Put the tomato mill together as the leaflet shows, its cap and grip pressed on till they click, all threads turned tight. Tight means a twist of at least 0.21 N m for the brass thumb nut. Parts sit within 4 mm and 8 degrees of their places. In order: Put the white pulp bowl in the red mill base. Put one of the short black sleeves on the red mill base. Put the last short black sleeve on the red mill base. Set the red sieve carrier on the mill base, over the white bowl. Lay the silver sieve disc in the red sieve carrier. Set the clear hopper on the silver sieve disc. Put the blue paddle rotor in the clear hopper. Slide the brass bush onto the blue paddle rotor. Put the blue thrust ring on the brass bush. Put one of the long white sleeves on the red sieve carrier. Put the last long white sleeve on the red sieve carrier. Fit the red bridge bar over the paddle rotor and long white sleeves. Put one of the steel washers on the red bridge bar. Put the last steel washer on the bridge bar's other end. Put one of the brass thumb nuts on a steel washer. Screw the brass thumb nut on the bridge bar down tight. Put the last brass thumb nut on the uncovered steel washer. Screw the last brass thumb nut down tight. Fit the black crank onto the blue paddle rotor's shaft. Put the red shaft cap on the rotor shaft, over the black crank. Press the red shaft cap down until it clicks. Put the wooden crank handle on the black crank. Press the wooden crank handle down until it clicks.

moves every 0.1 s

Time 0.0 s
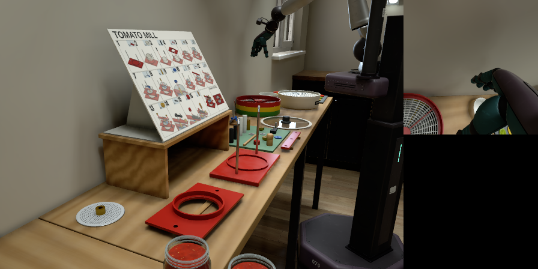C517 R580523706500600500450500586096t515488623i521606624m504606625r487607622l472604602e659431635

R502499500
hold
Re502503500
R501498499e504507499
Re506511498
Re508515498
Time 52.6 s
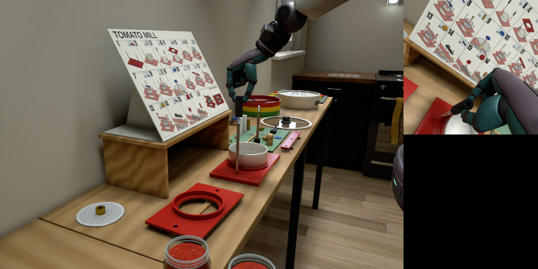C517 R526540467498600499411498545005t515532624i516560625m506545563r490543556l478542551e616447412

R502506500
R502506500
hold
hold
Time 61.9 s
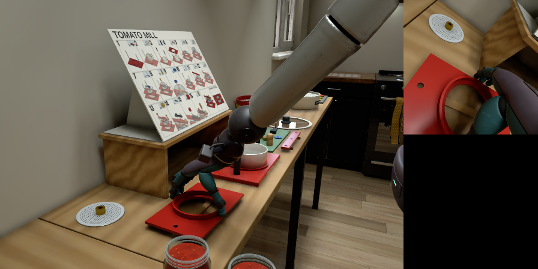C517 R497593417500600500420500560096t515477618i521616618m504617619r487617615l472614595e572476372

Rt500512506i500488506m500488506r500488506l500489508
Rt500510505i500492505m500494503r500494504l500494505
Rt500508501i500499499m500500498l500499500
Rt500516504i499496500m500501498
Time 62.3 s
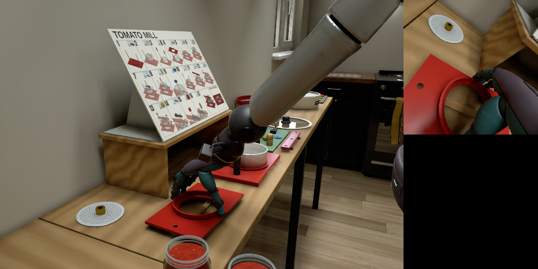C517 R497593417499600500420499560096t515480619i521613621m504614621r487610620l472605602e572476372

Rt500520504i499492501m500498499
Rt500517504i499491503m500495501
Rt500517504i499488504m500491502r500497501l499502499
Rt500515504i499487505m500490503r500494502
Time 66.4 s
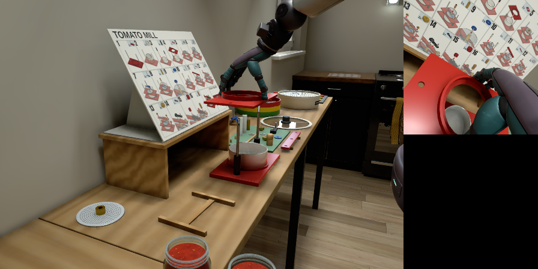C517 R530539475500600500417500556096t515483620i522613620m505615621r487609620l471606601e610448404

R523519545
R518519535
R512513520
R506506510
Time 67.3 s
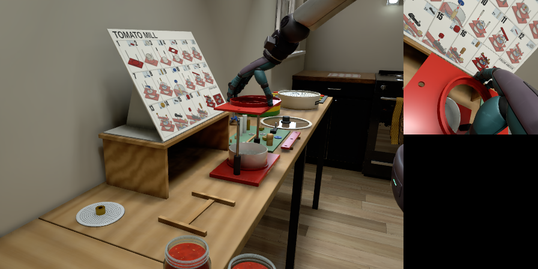C517 R536546486500600500416500555096t515482620i521612620m504614621r487609620l471606601e605450411

R501502499
R501504499502500499500
R501505498e494502498
R501506499
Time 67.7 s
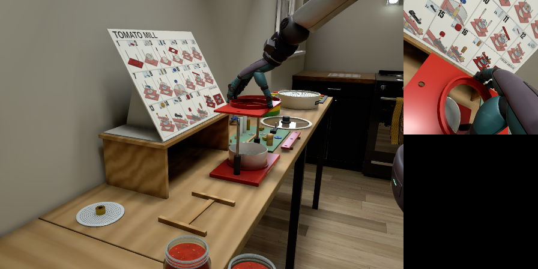C517 R535547486500600502416499555096t515482620i521612620m504614621r487609620l471606601e604450411

R501506500
R502506500
R502505500
R502505500
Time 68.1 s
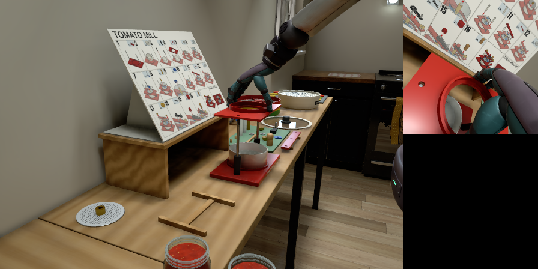C517 R536550486501600502416499555096t515482620i521612620m504614621r487609620l471606601e602450412

R501503500
Rt497513503m500491502r501497501
hold
hold
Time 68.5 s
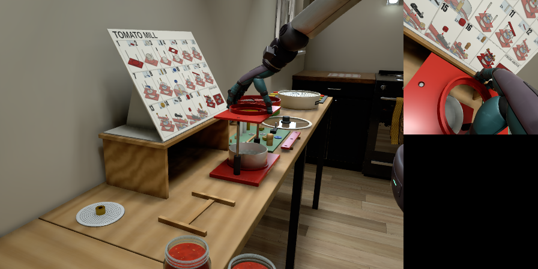C517 R535551486501600502416499555096t515482620i521612620m504614621r487609621l471606601e602451412

R501512500
R501526500
R502538500
R502541501
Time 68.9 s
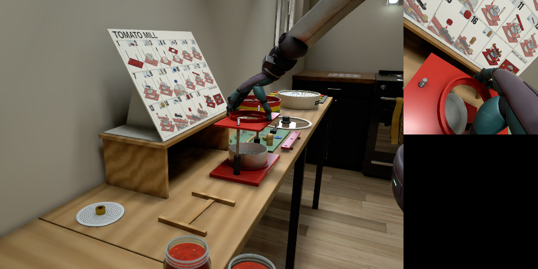C517 R535558486501600502416499555096t515482620i521612620m504614621r487609621l471606601e599452416

R502541500
R502541500e491511533
R501536500
R501528500
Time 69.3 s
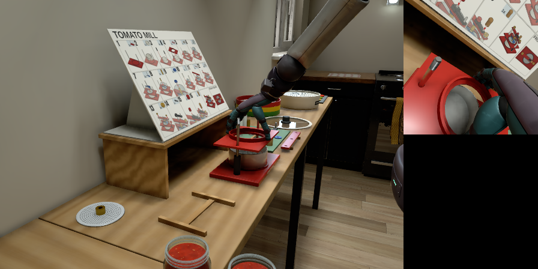C517 R535573486501600502417499555096t515482620i521612620m504614621r487609621l471606601e596455427

R501516499
hold
R501501499
hold
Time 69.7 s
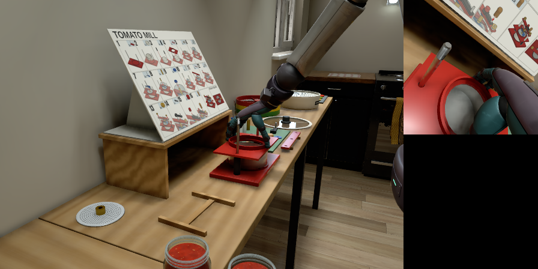C517 R535577486501600502417499555096t514482620i521612620m504614621r487609621l471606601e596457431

hold
hold
R502500500t499506502i500493503m500496501r501498501
Rt499500500i500500501m500500499r500500501
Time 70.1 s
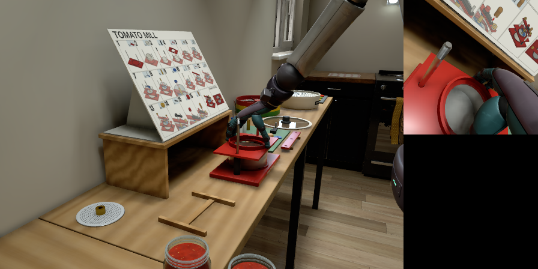C517 R535578486501600502417499555096t514482620i522613620m504614622r487609621l471606601e596457432

Rt500498499i500502499m500502499r500502499l500502498
Rt499496497i500503497m500505497r500504497l500504497
Rt500492495i499508493m500509494r500512491l500511491
Rt501491494i499509493m500506495r500512492l500510492
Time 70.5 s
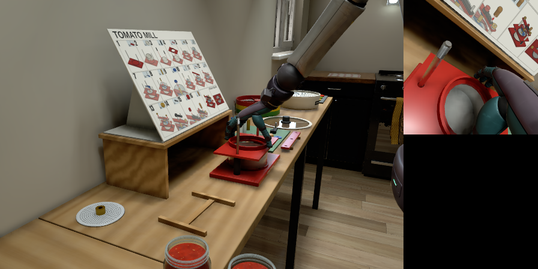C517 R536577486501600502417499555096t514475616i521619616m504621617r487617615l472612597e596457432

Rt499495496i500505497
Rt500499499l499505496
R500495499i500499501
R500487497t501500500
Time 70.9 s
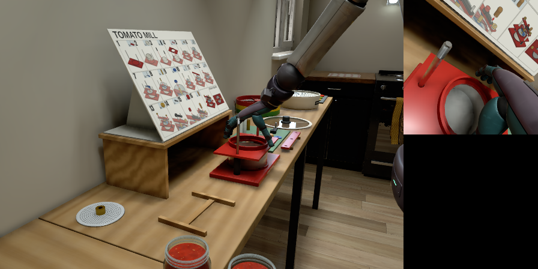C517 R535577486501600502416499555096t514472614i521622614m504622615r487623612l471618591e596457431

R499480494l500501499
R499477489
R499481489
R500489492
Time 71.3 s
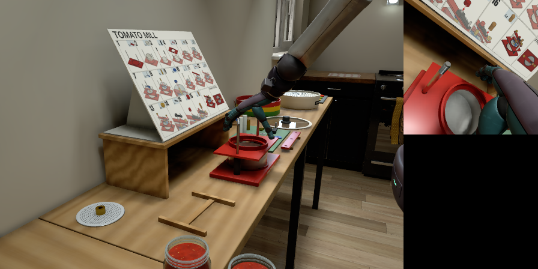C517 R535570483500600502416499555096t515472614i521621614m504622615r487623612l471619591e597454424

hold
hold
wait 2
Rt500501501i500498502m500499501r500498501
Rt501506505i501493506m501495504r500476506l501492507
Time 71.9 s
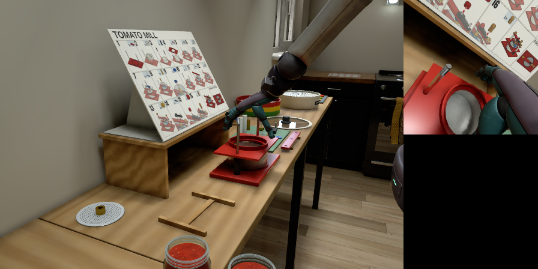C517 R535570483501600502417499555096t515472614i521621615m504622615r487622612l471619591e597454422

Rt501511507i502488508m501490507r501437495l503461516
Rt502513507i502487507m502487508r502426468l506429499
Rt500510505i502491505m501489506r502448451l507432466
Rr502480462l506462456
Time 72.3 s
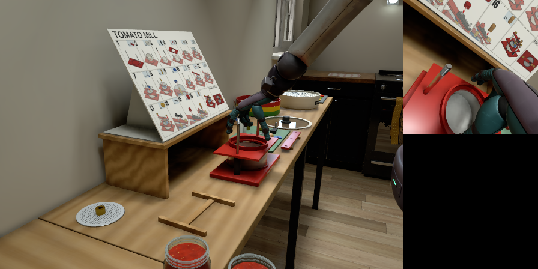C517 R535570483501600502417499555096t516485622i523608623m506609624r489544585l477547591e597454422

Rr501496483l502491472
hold
R499498498t499506501i500492501m500493500r500500497l500501495
R492490488t500512501i500484501m500487500
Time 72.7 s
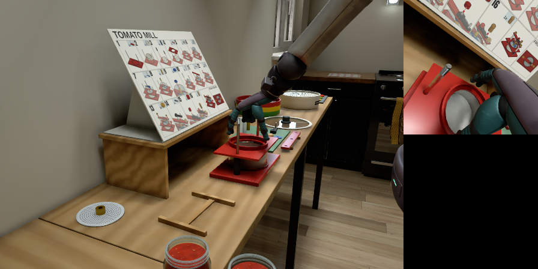C517 R535570482501600502417499555096t515488623i524604625m506605625r490540567l479538562e597454422

R484481475500499500500t500512501i500485501m500488500
R477473462500497500500t500511500i500488500m500488500
R473470454500496500500t500509500i500487500m500488500
R471473449500495500500t500511500i500488500m500488500
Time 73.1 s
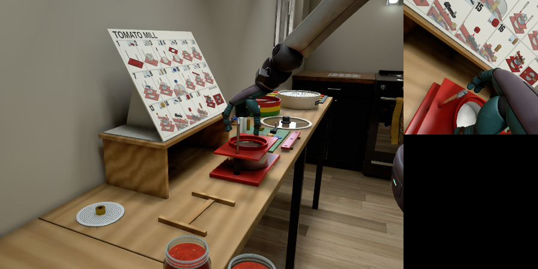C517 R528562472501600502415499553067t515504624i524585625m506588625r490540566l479539560e598452410

R469478446500495500500t500513500i500488500m500488500
R468487443500495500500t500512500i500495500m500488500
R468493442499495500500t500510500i500495500m500495500e494505464
R469499441499495500500t500503500m500496500e491508465
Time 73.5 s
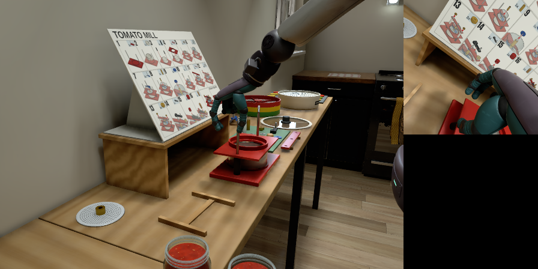C517 R516557453501600502412500548041t515518624i524574625m506574625r490540566l479539560e597453397

R469501441499495501500t500503500e490510465
R469504441499495500500i500498500e489512466
R467505442500495500500t501511498i499494499m500494499r500500498l500500498e487514467
R465506444500495500500t500504500i500498500m500498500r501500500l501500500e484516468
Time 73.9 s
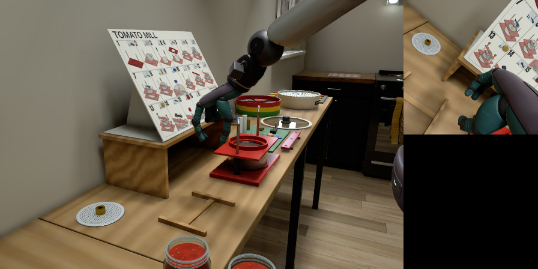C517 R505558433501600502409500542033t515523624i524570625m506571625r490540565l479539559e594456385

R462508447500494501500t500499500i500502500m500501500r500500501l500500501e480519470
R456510455499494501500l500500501
R450514463499494501500
R444517475499495500500
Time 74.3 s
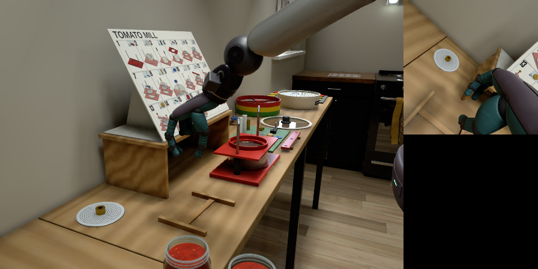C517 R490561416500600502407500536035t515522624i524572625m506572625r490540566l479539560e585464376

R441520485499495500500
R440523494499495501500
R440525501499495501500
R441526507499495501500
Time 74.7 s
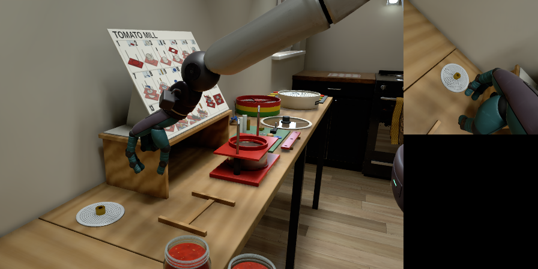C517 R469569412501600501405500530035t515522624i524572625m506572625r490540566l479539560e569476377

R442527509499494501500e454549520
R444530510499494501500e457553522
R448532510500495501500e460556523
R458532509500496501500e468551522
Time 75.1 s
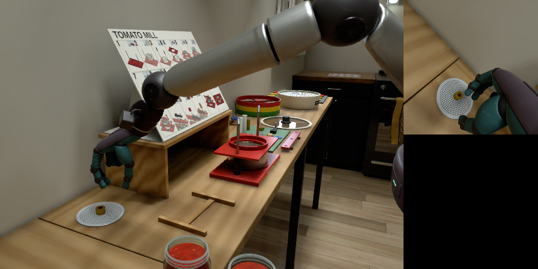C517 R449579415501600500403501524035t515522624i524572625m506572625r490540566l479539560e554494384

R469529507
R483519505
hold
hold
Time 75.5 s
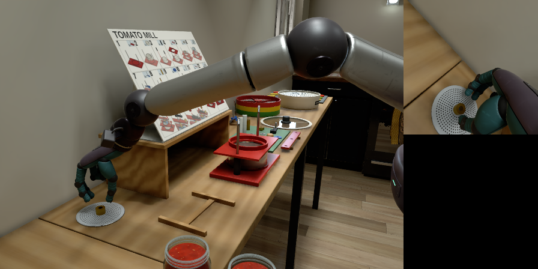C517 R441588417501600500402501522035t515522624i524572625m506572625r490540566l479539560e548505389

hold
hold
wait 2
R502498501
hold
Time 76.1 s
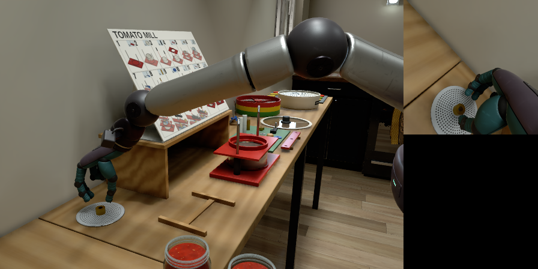C517 R441587417500600500402500522035t515522624i524572625m506572625r490540566l479539560e548505389

hold
hold
R502508500
R502516500
R503521500
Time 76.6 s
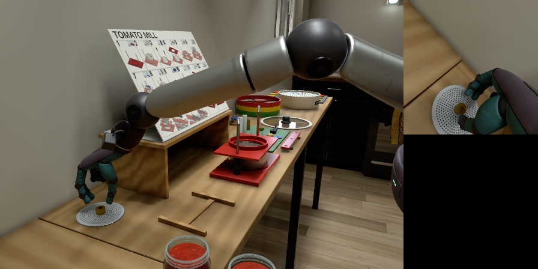C517 R441590417500600500402500522035t515522624i524572625m506572625r490540566l479539560e548506389

R502519500
R502511500
hold
hold
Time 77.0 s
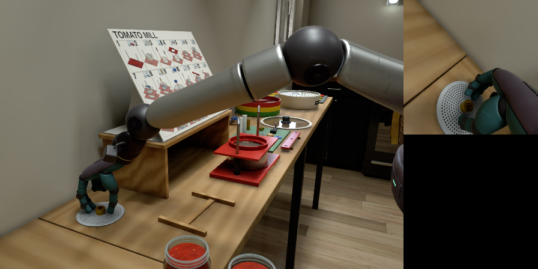C517 R441595417500600500402500522035t515522624i524572625m506572625r490540566l479539560e547508389

hold
Rt500505500i500495500m500496500
hold
R501499501i500495500m500496500
Rt500504500i500495500m500496500
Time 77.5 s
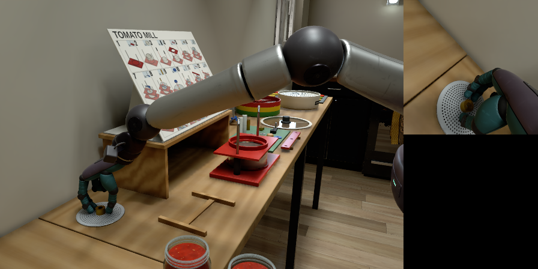C517 R441595417500600500402500522026t515526624i524567625m506568625r490540566l479539560e547508389

Ri500495500m500496500
Rt500503500i500495500m500496500
Rt500503500i500495500m500496500
Rt500504500i500495500m500496500
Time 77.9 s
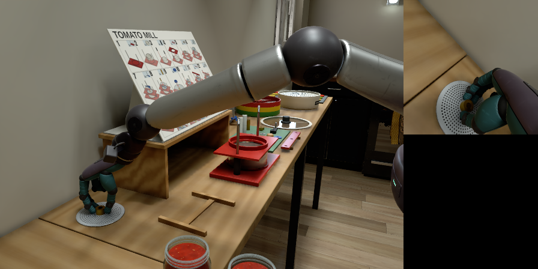C517 R441595417500600500402500522018t515529624i524561626m506563625r490540566l479539560e547508390

Rt500499500i500499500m500496500
Rm500495500
Rt500502500i499498500m501500500
Rt500510498i499495499m500499499r500500499l500500499
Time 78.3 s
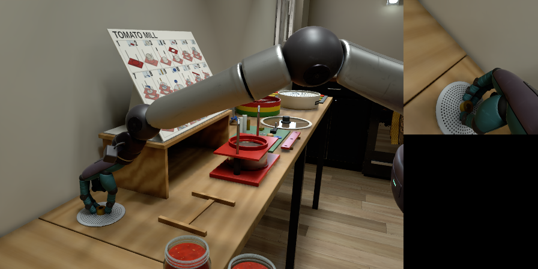C517 R441595417500600500402500522017t515528625i524560626m506560626r490540566l479539560e547508390

Rt501516496i499492498m500497498r500500497l501500497
Rt501514496
Rm500494498r500500497l501501497
Rr500500497l501501497
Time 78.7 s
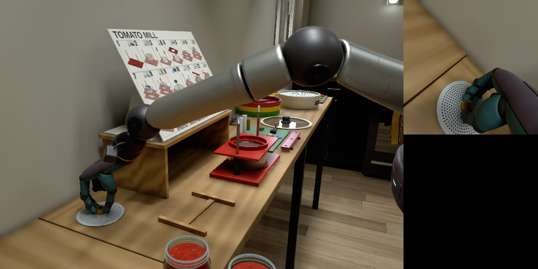C517 R441595417500600500402500522013t515532624i524559626m506560625r490540563l479539557e547508390

R503497500i498492497
R509484499r500500497l500500498
R517469497
R530456494500501501500t502514496i498492497r500501497l500500498
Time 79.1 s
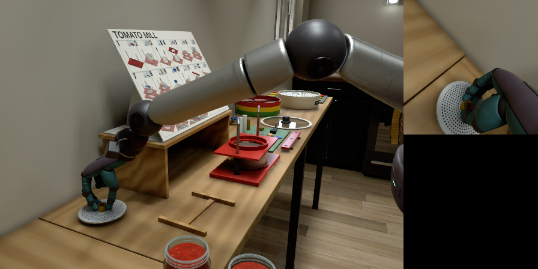C517 R443591417500600500403500522013t515531624i524559626m506560625r490540560l479540554e548504389

R542454492500502500500t502516495i498491497m500494497l500501498
R551457492500503500500t503517495i498490497m499493497r500501498
R556460492500503499500r500501498l500501499
R559463494500503499500l500501499e544450484
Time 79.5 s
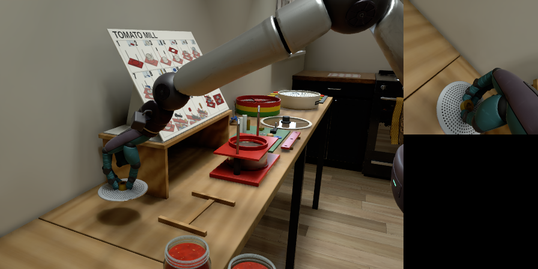C517 R458576414499600500403499525012t515532624i524559626m506560625r490541557l478541552e560484383

R560465496i498489496m500493497r499501499e546454487
R561467502500503500500e547457492
R560469509500503500500e547460499
R558471520500503499500e545463507
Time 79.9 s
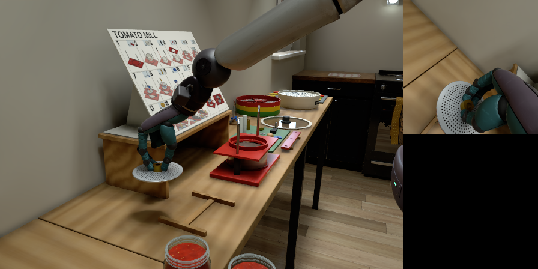C517 R478565413499600500404499528012t515532624i524559626m506559625r490542556l478542551e577468380

R555473530500503499500e541468514
R550474539500503499500
R545475545499503500500
R540476551500503500500
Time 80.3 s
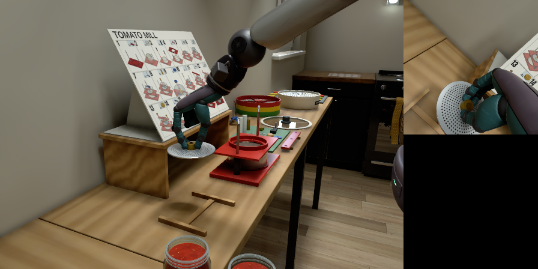C517 R496556425499600500405499531012t515532624i524559626m506559625r490542556l478542551e591457386

R538478554500503499500
R536479555500503499500
R535479556500503500500
R535481556500503500500e517491521
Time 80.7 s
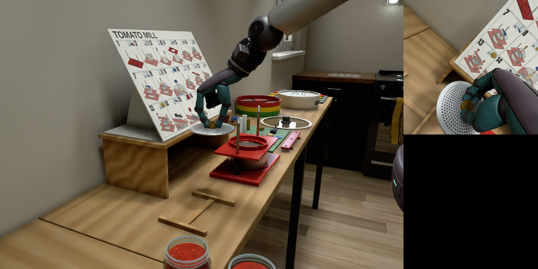C517 R508549443500600500406500535012t515532624i524559626m506559625r490542556l478542551e599452396

R535483557500503500500e514494518
R536487557500503500500
R536491558500503500500
R536495558500503500500
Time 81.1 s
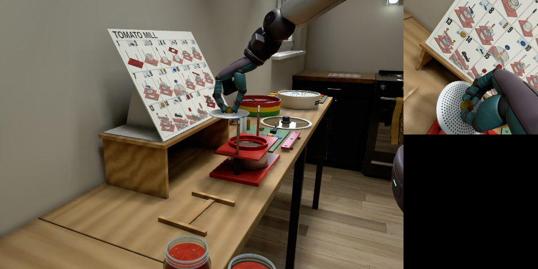C517 R520544463500600500408500538012t515532624i524559626m506559625r490542556l478542551e604450403

R536501557500503500500
R534514553501504500500
R531528546501504500500
R524544534500504500500e475510526
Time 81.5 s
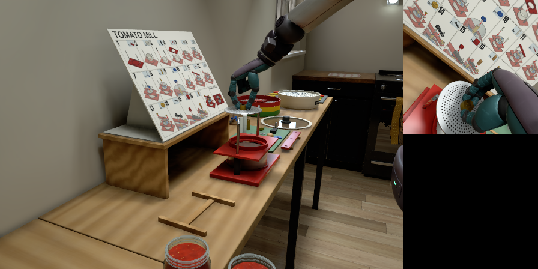C517 R531548481500600500409500542012t515532624i524559626m506559625r490542556l478542551e601451411

R518552523500504500500
R512551513
R508543507
R505526503
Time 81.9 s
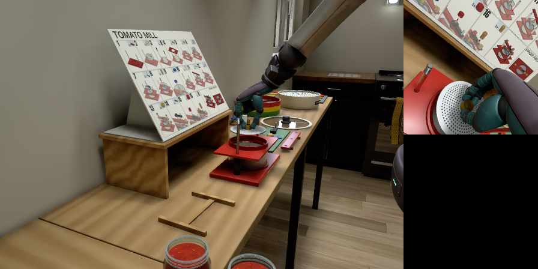C517 R536565487500600500411500545012t515532624i524559626m506559625r490542556l478542551e593455420

R503512501
hold
hold
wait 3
R500500499
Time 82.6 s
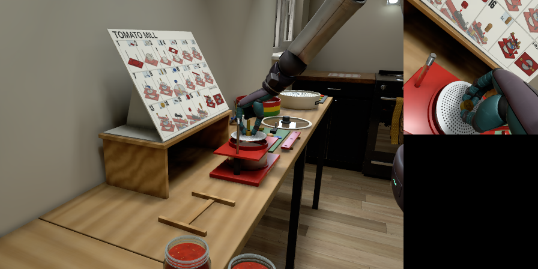C517 R536568488500600500411500545012t515532624i524559626m506559625r490542556l478542551e592456422

hold
hold
hold
hold
R502501500500500501500
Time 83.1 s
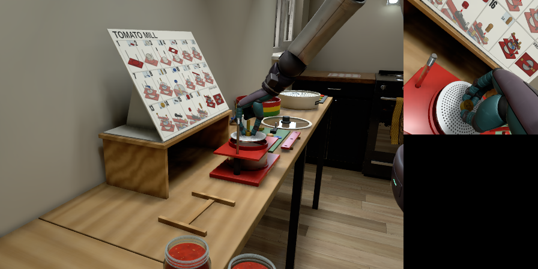C517 R536569487500600500411500545012t515532624i524559626m506559625r490542556l478542551e592456422

R502504500t502516495i498488496m500494498r500501500
R502506500499500502500
R502507499
R501506499
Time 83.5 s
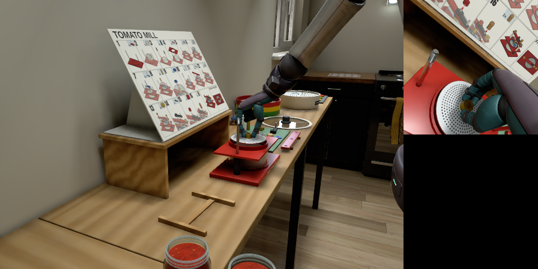C517 R536571487498600499411499545012t515532624i525559626m506559625r490543556l478542551e592456424

R501506500
R501506500
R501507500
R501507500
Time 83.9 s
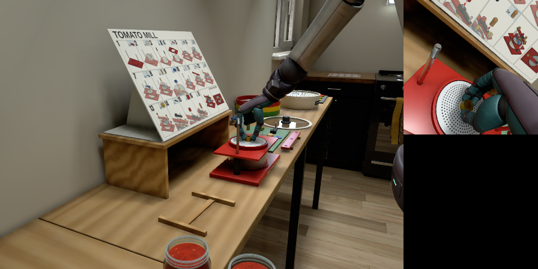C517 R536573487498600499411499545012t515532624i525559626m506559625r490543556l478542551e591457425

R501506500
R501504500
hold
hold
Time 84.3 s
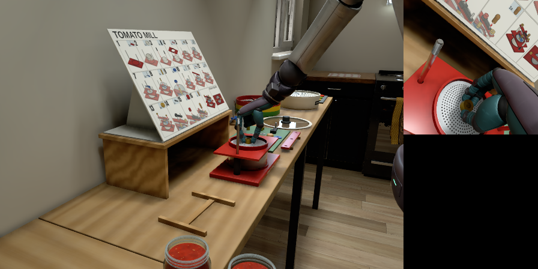C517 R536575487498600499411499545012t515532624i525559626m506559625r490543556l478542551e590458426

hold
R501500499t501510497i498493497m500497498
Rt500502500i500499500m500499500
Rt500498500i500502500m500502500
Rt500497500i500504500m500504500
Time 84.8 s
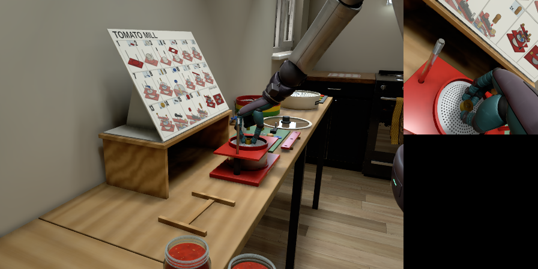C517 R536575487498600499411499545016t515530625i525561626m506561625r490543556l478542551e590458426

Rt500493500i500510500m500508500r500499501l500499501
Rt500488500i499515499m500513500r500499504l500500503
Rt500493500i499510499m500509500l500499504
Rr500499507l501497504
